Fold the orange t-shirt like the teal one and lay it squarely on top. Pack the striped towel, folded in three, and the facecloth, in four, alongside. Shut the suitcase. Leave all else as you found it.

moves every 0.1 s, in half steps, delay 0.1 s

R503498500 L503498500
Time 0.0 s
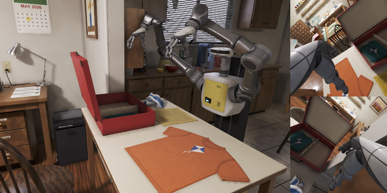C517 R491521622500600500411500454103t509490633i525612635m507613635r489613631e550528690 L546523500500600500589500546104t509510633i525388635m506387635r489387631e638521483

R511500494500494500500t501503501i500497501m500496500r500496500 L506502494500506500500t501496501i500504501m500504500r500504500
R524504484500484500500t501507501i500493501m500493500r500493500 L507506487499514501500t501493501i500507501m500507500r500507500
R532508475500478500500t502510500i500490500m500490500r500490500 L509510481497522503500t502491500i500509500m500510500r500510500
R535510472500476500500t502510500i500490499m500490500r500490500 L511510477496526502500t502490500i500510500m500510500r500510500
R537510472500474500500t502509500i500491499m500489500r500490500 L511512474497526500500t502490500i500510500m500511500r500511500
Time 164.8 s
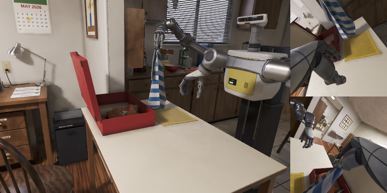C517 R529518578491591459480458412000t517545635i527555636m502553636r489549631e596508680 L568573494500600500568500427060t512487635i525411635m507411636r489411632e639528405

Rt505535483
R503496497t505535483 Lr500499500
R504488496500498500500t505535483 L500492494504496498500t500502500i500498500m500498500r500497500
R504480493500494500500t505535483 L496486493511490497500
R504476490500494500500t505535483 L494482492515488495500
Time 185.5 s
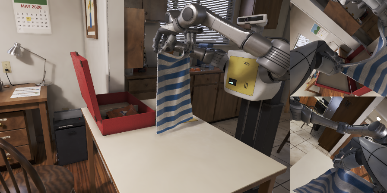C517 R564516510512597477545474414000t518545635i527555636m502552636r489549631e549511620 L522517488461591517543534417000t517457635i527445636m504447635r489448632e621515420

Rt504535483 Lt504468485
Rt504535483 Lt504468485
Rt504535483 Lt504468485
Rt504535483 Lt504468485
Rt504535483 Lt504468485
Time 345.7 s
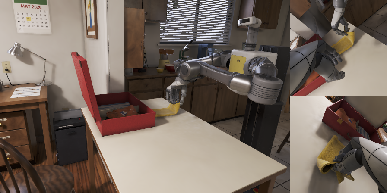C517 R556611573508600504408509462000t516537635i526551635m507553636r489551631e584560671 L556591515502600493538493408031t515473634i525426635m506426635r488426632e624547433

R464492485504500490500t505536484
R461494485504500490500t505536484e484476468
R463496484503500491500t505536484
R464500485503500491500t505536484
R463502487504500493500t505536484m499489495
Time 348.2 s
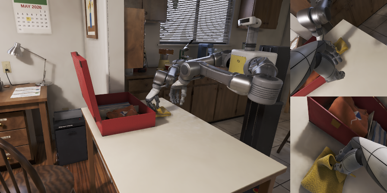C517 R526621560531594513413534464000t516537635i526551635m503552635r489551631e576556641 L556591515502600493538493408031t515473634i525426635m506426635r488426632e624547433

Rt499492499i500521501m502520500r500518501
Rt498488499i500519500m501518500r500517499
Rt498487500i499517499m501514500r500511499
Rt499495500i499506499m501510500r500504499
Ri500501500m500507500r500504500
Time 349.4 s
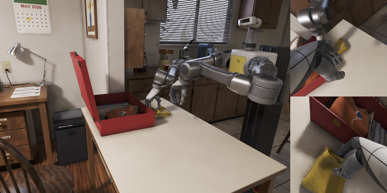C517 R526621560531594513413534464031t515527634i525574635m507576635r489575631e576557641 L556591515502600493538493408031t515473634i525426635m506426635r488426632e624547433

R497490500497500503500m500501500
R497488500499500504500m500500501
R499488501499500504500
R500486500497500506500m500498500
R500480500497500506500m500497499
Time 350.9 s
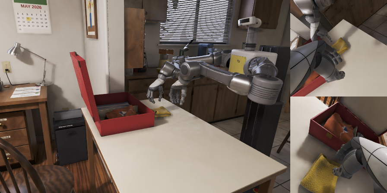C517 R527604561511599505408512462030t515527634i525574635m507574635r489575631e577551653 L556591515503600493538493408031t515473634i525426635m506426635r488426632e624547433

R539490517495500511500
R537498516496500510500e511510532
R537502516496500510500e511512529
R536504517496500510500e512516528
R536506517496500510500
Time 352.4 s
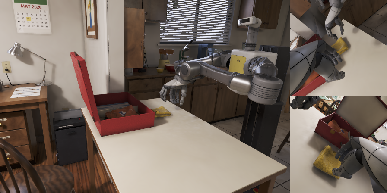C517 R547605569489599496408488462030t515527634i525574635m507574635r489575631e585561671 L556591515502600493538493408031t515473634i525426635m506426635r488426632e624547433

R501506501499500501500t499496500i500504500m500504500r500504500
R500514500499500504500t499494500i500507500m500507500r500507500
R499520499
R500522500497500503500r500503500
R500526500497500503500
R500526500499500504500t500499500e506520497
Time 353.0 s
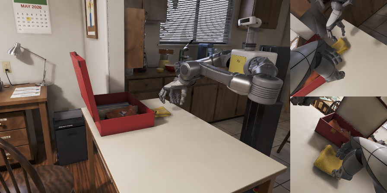C517 R546609569487599494408486462042t514522634i525580635m507580635r489581631e586565671 L556591515502600493538493408031t515473634i525426635m506426635r488426632e624547433

R500528500499500504500e506518497
R500528500499500504500e507520498
R501528501499500504500e508524500
R503528500499500504500e510526501
R503528500497500503500e508522500
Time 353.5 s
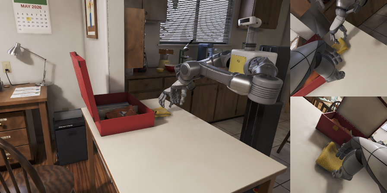C517 R546617569483598494409482463043t514521634i525580635m507581635r489581631e587571670 L556591515502600493538493408031t515473634i525426635m506426635r488426632e624547433

R501528501
R503526503
R503522503
R501518501
R501516501
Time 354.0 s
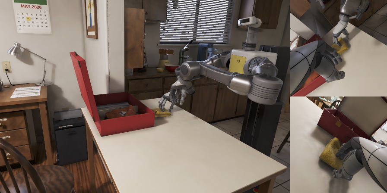C517 R546624568482598493409481463043t514521634i525580635m507581635r489581631e590576670 L556591515502600493538493408031t515473634i525426635m506426635r488426632e624547433

R501512501
hold
hold
hold
Rt500503500i500497500m500497500r500496500
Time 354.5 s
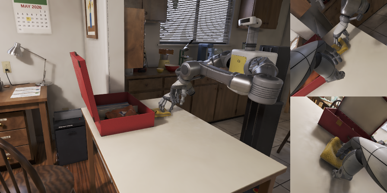C517 R546625568482598493409481463043t514521634i525581635m507581635r489581631e590577670 L556591515502600493538493408031t515473634i525426635m506426635r488426632e624547433

R497510500t501504500i500495500m500495500r500495500
Rr500495500
R497510500500500503500i500495500m500495500r500495500
R497510500i500495500m500495500r500495500
R496510502499500501500t500503500i500495500r500495500
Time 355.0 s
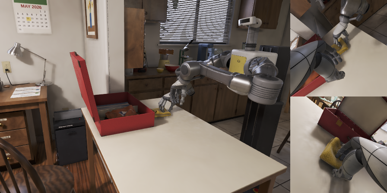C517 R545625568481598493409480463036t514523634i525576635m507576635r489575631e590577670 L556591515502600493538493408031t515473634i525426635m506426635r488426632e624547433

R494510500499500501500i500495500m500495500r500495500
Rt500503501i500495500m500495500r500495500
R497510500499502501500t500503501i500495500r500495500
R497510500t501504500i500494500m500495500r500495500
R496512499499500501500t501506500i500494500m500495500r500495500
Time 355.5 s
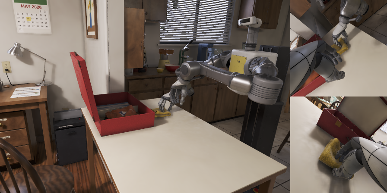C517 R544625567480598492410478463029t514525635i525570636m507570635r489568631e590577669 L556591515502600493538493408031t515473634i525426635m506426635r488426632e624547433

R494512500t501507500i500493500m500495500r500494500
R497510500500500503500i500493499m500495500r500495500
R497510500t501506500i500493499m500495500r500494500
R497510500t501507499i500498499m500495500r500494500
R497510500500500500500t501508499m500495500r500494499
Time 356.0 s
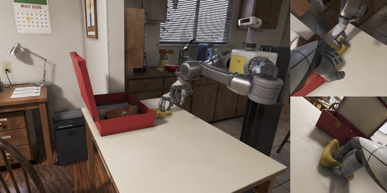C517 R542625567478597491410476463016t515531635i525563636m507563635r489560632e590578669 L556591515502600493538493408031t515473634i525426635m506426635r488426632e624547433

R499510501t501508500r500493499
R499510501t501507499i500498500m500499500r500499499
R499510501499500499500t502520494i499491497m500496498r500499499
Rt504531488i498484495m499492497r500499499
Rt504533486i497482493m499491497r500498500
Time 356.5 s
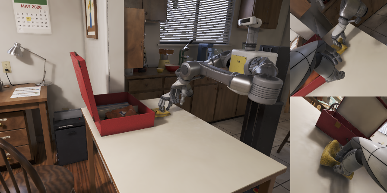C517 R541625566477597491410475463009t516536635i525561635m507560634r489557631e590578669 L556591515502600493538493408031t515473634i525426635m506426635r488426632e624547433

Rt504531486
Rt504531486m500491496r500498500
Rt503530487
Rt503530487m500490496
Rt503531487i497483493r500498500
Rt504531487
R501504501500500500500t504531487
R499496501499500501500t504531486m499490496r500498499
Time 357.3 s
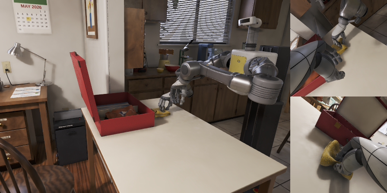C517 R541625566477597490411475463005t517538634i525559635m507560635r489555632e590578669 L556591515502600493538493408031t515473634i525426635m506426635r488426632e624547433

R497486500499502504500t504531486i497482492e496490499
R497476500499502504500t504531487m499490496r500498499
R496468499497500506500t504532486
R496464499496500507500t504532486
R496462499497500509500t504532486m499489495r500498500
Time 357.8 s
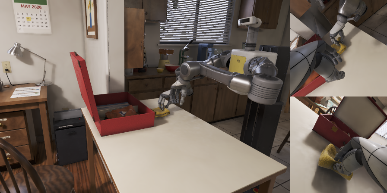C517 R540620566473596489411471464004t517538634i525559635m507559635r489555632e589576669 L556591515503600493538493408031t515473634i525426635m506426635r488426632e624547433

R496462499499500507500t504532486
R496464499497500506500t504532486
R496466499496500507500t504532486r500498499
R497470500t504532486e494486503
R499474501499500504500t504532486e493486502
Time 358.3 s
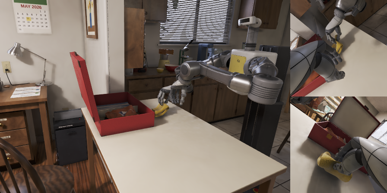C517 R538611565467593486413464465004t517539634i525559635m507559636r488554632e589574669 L556591515502600493538493408031t515473634i525426635m506426635r488426632e624547433

R500484500499500504500t504532486e496492499
Rt504531486
R501498501t504531486
Rt504531486
Rt504531486
R503492503t504531486 L501494501e496492502
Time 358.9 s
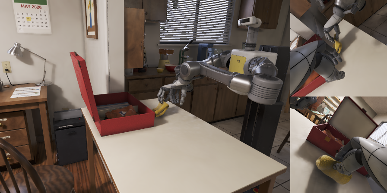C517 R537608565465593486414462465004t517539634i525559635m507559636r488554632e588572669 L556591515502600493538493408031t515473634i525426635m506426635r488426632e624547433

R503482503t504531486e500486500 L501482501e497482500
R501468501t504531486e501472499 L503468503e497472503
R501456501t504531486e501458499 L503458503e497462503
R504448501t504531486e500452500 L503448503e496454502
R503440503t504531486e497448500 L503440503e496450502
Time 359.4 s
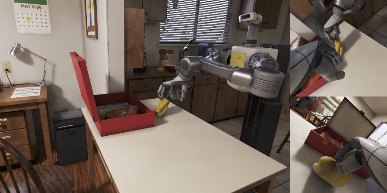C517 R537601565465593486414462465004t517539634i525559635m507559636r488554632e588566670 L556584515502600493538493408031t515473634i525426635m506426635r488426632e624540433

R501446501t504531486e497452500 L503444503e496456502
R501458501t504531486e499458499 L501456501e497464503
R501460501t504531486e501462499 L501462501e497464503
R501456501t504531486e500458500 L501456501e497460503
R503456503t504531486e500458500 L503456503e497460503
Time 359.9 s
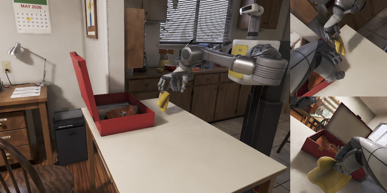C517 R537588565465593486414462465004t517539634i525559635m507559636r488554632e587554670 L556571515502600493538493408031t515473634i525426635m506426635r488426632e624528433

R503456503t504531486e500458500 L503454503e497460503
R501454501t504531486e500456500 L503454503e497460503
R501452501t504531486e499454499 L503452503e497458503
R503456503t504531486e500458500 L501458501e497460503
R503468503t504531486e503464500 L501468501e497466503
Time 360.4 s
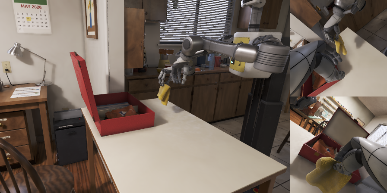C517 R537576565465593486414462465004t517539634i525559635m507559636r488554632e587542670 L556559515502600493538493408031t515473634i525426635m506426635r488426632e624516433

R501482501t504531486e501478499 L503482503e497480503
Rt504531486
Rt504531486
Rt504531486
R503496503t504531486
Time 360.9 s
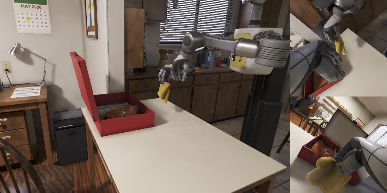C517 R537573565465593486414462465004t517539634i525559635m507559636r488554632e588537669 L556557515503600493538493408031t515473634i525426635m506426635r488426632e624511433

Rt504531486
Rt504531486
Rt504531486
Rt504531486
Rt504531486
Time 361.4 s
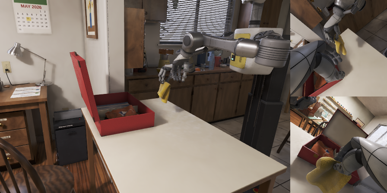C517 R537573565465593486414462465004t517539634i525559635m507559636r488554632e588537670 L556556515502600493538493408031t515473634i525426635m506426635r488426632e624511433

Rt504531486
Rt504531486
Rt504531486
R501496501499500501500t504531486
R497492503497498506500t504531486
R490488504496496510500t504531486
R485484505492494514500t504531486
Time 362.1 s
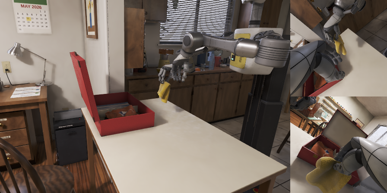C517 R537572565464592485415461465004t517539634i525559635m507559636r488554632e588538670 L556556515502600493538493408031t515473634i525426635m506426635r488426632e624511433

R482482505491494516500t504531486
R479482505491492519500t504531486
R478480506491492521500t504531486
R476480508488494522500t504531487
R476480505489492520500t504531487i496481492
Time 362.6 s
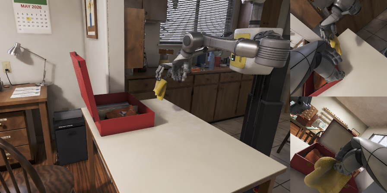C517 R531568565451584476424446463004t517539634i525560636m507560636r488554632e591541674 L556556515502600493538493408031t515473634i525426635m506426635r488426632e624511433

R479482505491492519500t504531487e513514510
R482482505491494519500t504531486r500498499e513514507
R486486503491496516500t504531486m499487494
R489490503495496511500t504531486i495480491
R494492503t504531486
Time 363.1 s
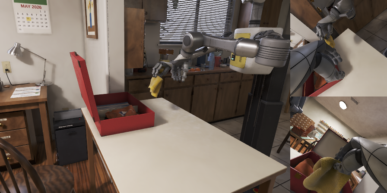C517 R524563565440573466436431465004t517540634i526560636m507560636r488554632e595545676 L556556515502600493538493408031t515473634i525426635m506426635r488426632e624510433

R500496503497498503500t504531486i498479491
Rt504531486
Rt504531486
Rt504531486
Rt504531486 B504501499
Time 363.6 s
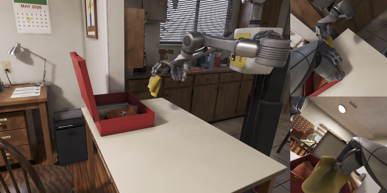C517 R523563566439571464439429465004t517540634i518560636m506559636r488553632e596546677 L556556515502600493538493408031t515473634i525426635m506426635r488426632e624511433

Rt504531486 B513504498
Rt504531486 B523507497
Rt504531486 B533509495
Rt504531486 B540511494
Rt504531486 B546512493
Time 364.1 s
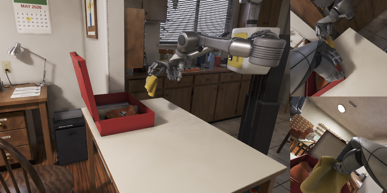C517 R515562565438570465439429465004t517540634i518560636m506559636r488553632e588546675 L547556514502600493537493407031t515473634i525426635m506426635r488426632e613511431

Rt504531486 B549513492
Rt504531486 B551514492
Rt504531486 L504496501 B549514492
Rt504531486 B546513493
Rt504531486 B541511493
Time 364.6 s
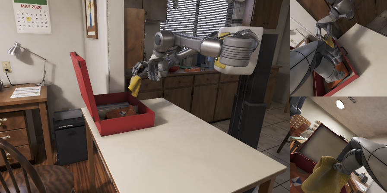C517 R488563563437571467438429467004t517539634i518560636m506559636r488553632e565546672 L519556511502600493534493406031t515473634i525426635m506426635r488426632e584510426

Rt504531486 B535509494
Rt504531486 B526507496
Rt504531486 B516505498
Rt504531486
R507494501500502500500t504531486
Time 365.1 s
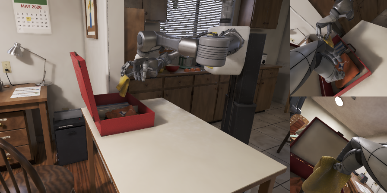C517 R471563563437571468437429468004t517539634i518560636m507559636r488553632e550546670 L501557510502600493532493406031t515473634i525426635m506426635r488426632e565510424

Rt504531486
Rt504531486
Rt504531486
Rt504531486
Rt504531486
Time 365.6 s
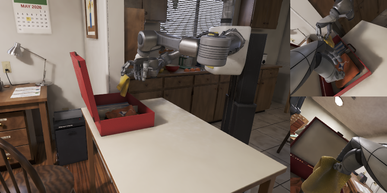C517 R472562563437571468437429468004t517539634i518560636m507559636r488553632e550546669 L502556510502600493532493406031t515473634i525426635m506426635r488426632e565511424

Rt504532486 L506496503
Rt504532486
Rt504531486
Rt504532486
Rt504532486
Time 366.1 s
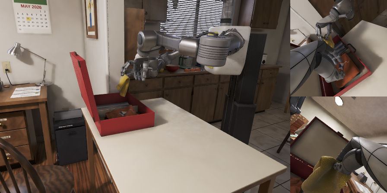C517 R472562563437571468437429468004t517539634i518560636m507559636r488553632e550546669 L502556510502600493532493406031t515473634i525426635m506426635r488426632e565510424

Rt504532486
Rt504532486
Rt504532486
Rt504532486
Rt504532486
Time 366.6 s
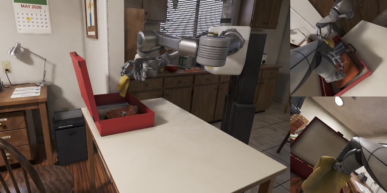C517 R472562563437571468437429468004t517539634i518560636m507559636r488553632e550546669 L501556510502600493532493406031t515473634i525426635m506426635r488426632e565510424

Rt504532486
Rt504532486
Rt504532486r500498500
Rt504532486
Rt504532486
Rt504532486
Rt504532486
Rt504532486
Rt504532486
Rt504532486
Rt504532486
Rt504532486
Rt504532486
Rt504532486
Rt504532486
Rt504532486
Rt504532486
Rt504532486
Rt504532486
Rt504532486
Rt504532486
Rt504532486
Rt504532486
Rt504532486
Rt504532486
Rt504532486
Rt504532486
Rt504532486
Rt504532486
Rt504532486
Rt504532486
Rt504532486
Rt504532486
Rt504532486
Rt504532486
Rt504532486
Rt504532486
Rt504532486
Rt504532486
Rt504532486
Rt504532486
Rt504532486
Rt504532486
Rt504532486
Rt504532486
Rt504532486
Rt504532486
Rt504532486
Rt504532486
Rt504532486
Rt504532486
Rt504532486
Rt504532486
Rt504532486
Rt504532486
Rt504532486
Rt504532486
Rt504532486
Rt504532486
Rt504532486
Rt504532486
Rt504532486
Rt504532486
Rt504532486
Rt504532486
Rt504532486
Rt504532486
Rt504532486
Rt504532486
Rt504532486
Rt504532486
Rt504532486
Rt504532486
Rt504532486
R496500504t504532486
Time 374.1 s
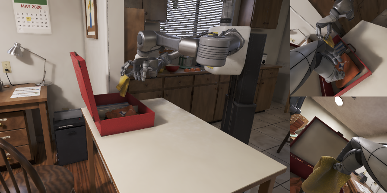C517 R471562563437571468437429468004t517539634i518560636m507559636r488552632e550546669 L501556510502600493532493406031t515473634i525426635m506426635r488426632e565510424

R483502506t504532486
R473506508t504532486
R468508508499502501500t504532486
R466510509t504532486
R466510509t504532486e497504489
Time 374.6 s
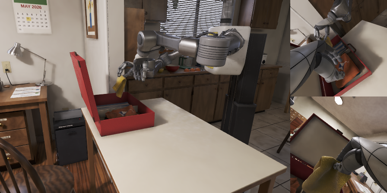C517 R465564564437571469436429469004t517539634i518560636m507559636r488552632e550547668 L501556510502600493532493406031t515473634i525426635m506426635r488426632e565510424

R466510509500502503500t504532486e495504487
R466512509t504532486e495508485
R466514509499502501500t504532486e500516483
R466516509t504532486e499516480
R466518509497502503500t504532486e498516479
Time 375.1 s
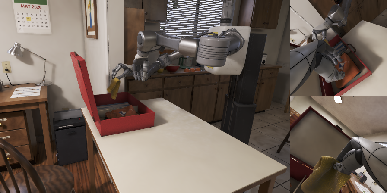C517 R455568566436570469437429470004t517540634i518560636m507559636r488552632e549549665 L501556510502600493532493406031t515473634i525426635m506426635r488426632e565510424

R468518508t504532486e499518477
R468520508t504532486
R469520506500502503500t504532486
R469520506t504532486
R470520505t504532486
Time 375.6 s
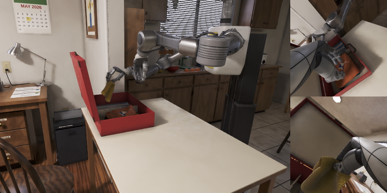C517 R446574567434569470438427471004t517540634i518560636m507559636r488552632e549553659 L501556510502600493532493406031t515473634i525426635m506426635r488426632e565510424

R470522505499502501500t504532486
R470526505497502503500t504532486
R473528505t504532486
R476528505499500501500t504532486
R483532503t504532486e514536450
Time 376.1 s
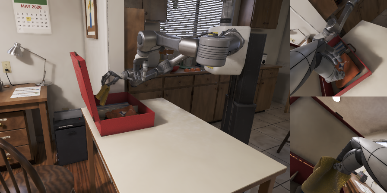C517 R437582568433568469439426472004t517540634i518560636m507559636r488552632e550561650 L501556510502600493532493406031t515473634i525426635m506426635r488426632e565510424

R493534502499500501500t504532486e514530459
R504538504t504532486e505512480
R512540508t504532486e496494504
R519534509501500499500t504532486
R520526511503500497500t504532486
